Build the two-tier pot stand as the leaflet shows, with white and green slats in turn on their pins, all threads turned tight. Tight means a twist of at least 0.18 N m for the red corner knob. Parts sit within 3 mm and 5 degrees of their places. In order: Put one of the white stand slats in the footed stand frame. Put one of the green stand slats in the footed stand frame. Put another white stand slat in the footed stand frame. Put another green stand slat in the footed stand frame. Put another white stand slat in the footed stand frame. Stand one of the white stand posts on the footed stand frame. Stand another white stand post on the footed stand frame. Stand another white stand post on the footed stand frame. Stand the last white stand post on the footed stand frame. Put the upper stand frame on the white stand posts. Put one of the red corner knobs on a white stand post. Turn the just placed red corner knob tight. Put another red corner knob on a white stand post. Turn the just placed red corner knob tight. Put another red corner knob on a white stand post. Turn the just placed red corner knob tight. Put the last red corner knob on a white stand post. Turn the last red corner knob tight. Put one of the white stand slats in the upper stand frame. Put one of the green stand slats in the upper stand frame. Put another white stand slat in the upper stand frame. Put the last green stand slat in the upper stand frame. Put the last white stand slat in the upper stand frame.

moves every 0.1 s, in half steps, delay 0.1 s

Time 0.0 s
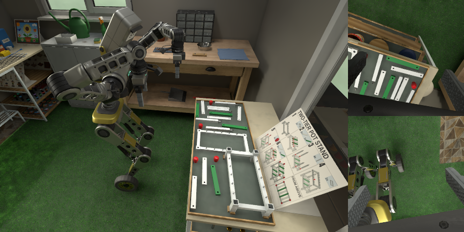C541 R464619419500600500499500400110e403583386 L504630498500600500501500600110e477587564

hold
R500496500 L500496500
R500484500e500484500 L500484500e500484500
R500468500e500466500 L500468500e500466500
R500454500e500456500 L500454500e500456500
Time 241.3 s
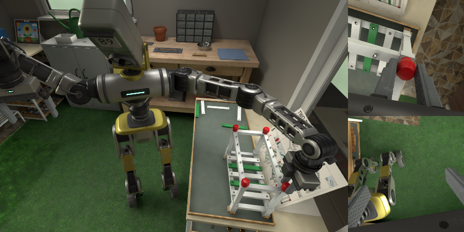C541 R389594356500600500403500477110e343559407 L597650327500600500483500401026e573601395

L500502500500618500500
L500502500500610500500
L500502500500568500500
L500502500500524500500
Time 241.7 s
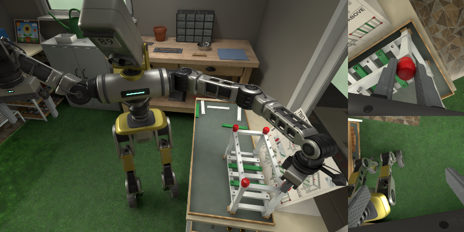C541 R389594356500600500403500477110e343559407 L597650327500600500417500445026e573601395

L500502500500504500500
hold
L500502500500492500510
L500502500500450500509e500494502
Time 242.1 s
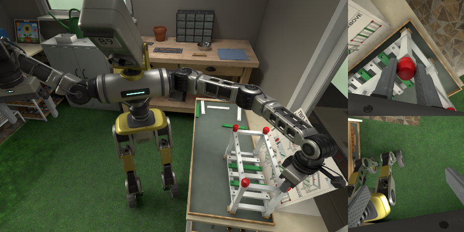C541 R389594356500600500403500477110e343559407 L597650327500600500414500448026e573602395

L500502500500406500500
L500498500498386500500
L500498500500382500500
L502500500500382500500
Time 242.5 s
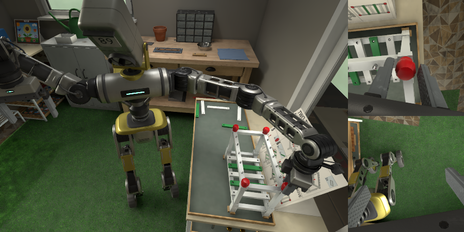C541 R389594356500600500403500477110e343559407 L596650327500600500466500406035e573601395

L500500498500382500500e498496502
L500500500500382500500
L500498500500382500500
L500500500500384500500
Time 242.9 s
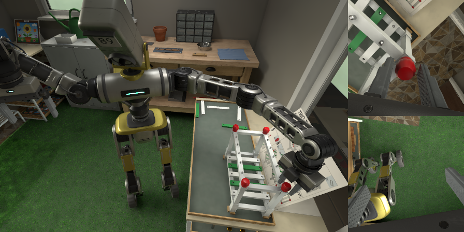C541 R389594356500600500403500477110e343559407 L597650327500600500551500414035e573601395

L500500500500384500500
L498500500500382500500e500496502
L500502500500382500500
L500500500500382500500
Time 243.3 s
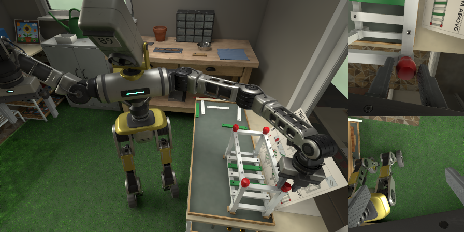C541 R389594356500600500403500477110e343559407 L596650327500600500599500484035e573601395

L500500500500382500500
L500500500500382500500
L500500500500384500500e498496502
L500500500500384500500
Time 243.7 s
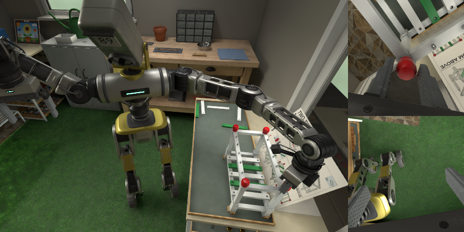C541 R389594356500600500403500477110e343559407 L596650327500600500576500565035e573602395

L500498500500382500500
L500500500498382500500
L500502502500382500500
L500500502500382500500e502496500
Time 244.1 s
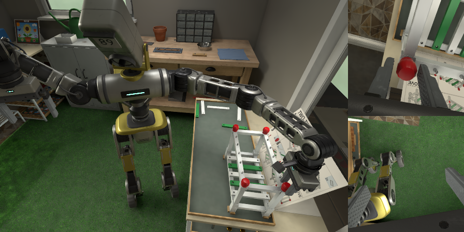C541 R389594356500600500403500477110e343559407 L597650327500600500498500600035e573602395

L500500500500398500500
L500500500500480500500
L500502500500568500465
L500500498500610500500
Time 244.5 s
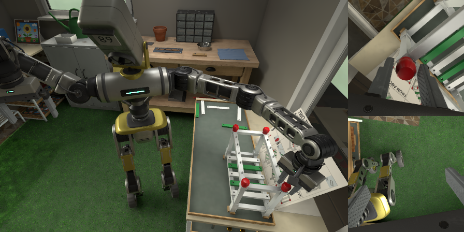C541 R389594356500600500403500477110e342558407 L596650327500600500460500592035e573602395

L500500500500616500500
Re500502500 L500500500500618500500e500494502
L500500500500618500500
L500500500500618500500
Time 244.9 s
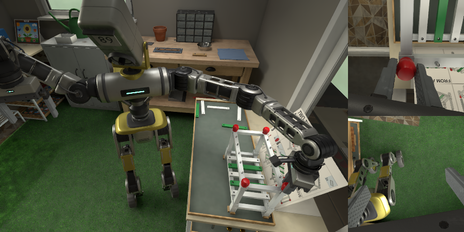C541 R389594356500600500403500477110e342558407 L596650327500600500545500590026e573602395

L500500500500618500500
L500500500500618500500
L500500500500618500500e500496500
L500500500500618500500
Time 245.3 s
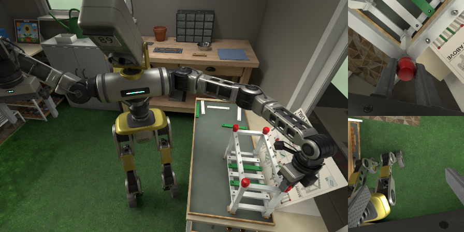C541 R389594356500600500403500477110e342558407 L597650327500600500597500523026e573602395

L500500500500618500500
L500500498500618500500
L500500498500618500500
L500500500500618500500e500494502
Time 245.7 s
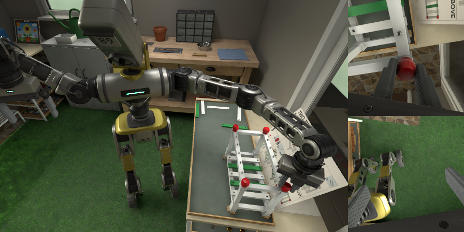C541 R389594356500600500403500477110e343559407 L597650327500600500580500440026e573602395

L500500500500618500500
L500500500500616500500
L498500500500616500500
L498500500500618500500
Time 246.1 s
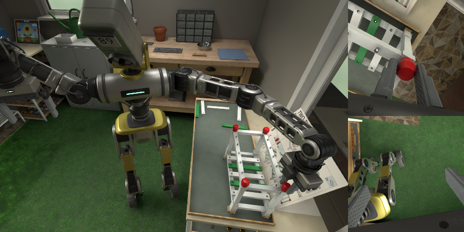C541 R389594356500600500403500477110e343559407 L597650327500600500505500400026e573601395

L500500500500618500500e500496500
L500500500500618500500
L500500500500610500500
L500500500500570500500
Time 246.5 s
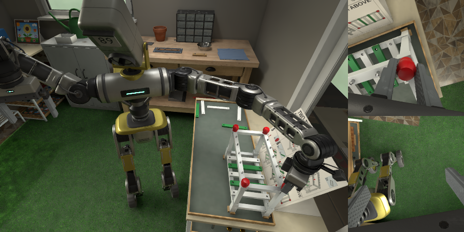C541 R389594356500600500403500477110e342559407 L597650327500600500427500432026e573601395

hold
L500500500500504500500
hold
hold
L500500500500450500510
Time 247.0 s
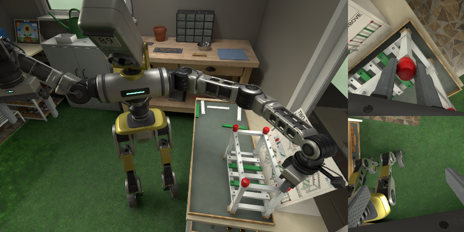C541 R389594356500600500403500477110e342559407 L597650327500600500414500448026e573601395

L500500500500402500509e500498498
L500500500500384500500
L500500500500382500500
L500500500500382500500e500500500
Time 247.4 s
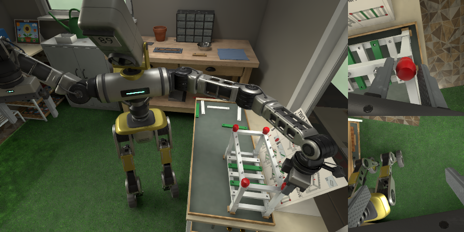C541 R389594356500600500403500477110e342559407 L597650327500600500456500410035e573601395

L500500500500382500500
L500500500500382500500
L500500502500384500500e500496502
L500500500500384500500
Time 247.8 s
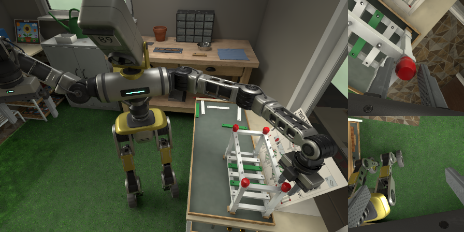C541 R389594356500600500403500477110e342558407 L597650327500600500541500409035e573602395

L500498500500382500500
L498500500500382500500
L500502500500382500500
L502500500500382500500e500498498
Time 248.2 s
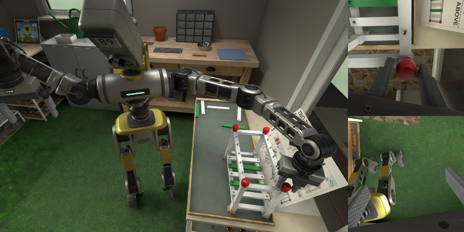C541 R389594356500600500403500477110e343559407 L596650327500600500596500473035e573602395

L500500500500382500500
L500500500500382500500
Re500504500 L500502500500384500500e500498500
L500500500500384500500
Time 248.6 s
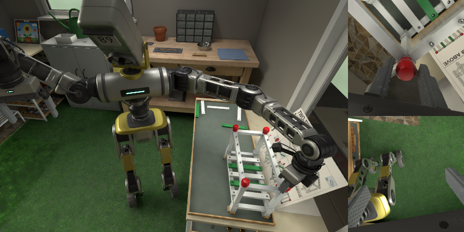C541 R389594356500600500403500477110e342558407 L597650327500600500582500557035e573602395

L500498500500382500500
L500500500498382500500
L500500500500382500500
L500500500500382500500e498496502
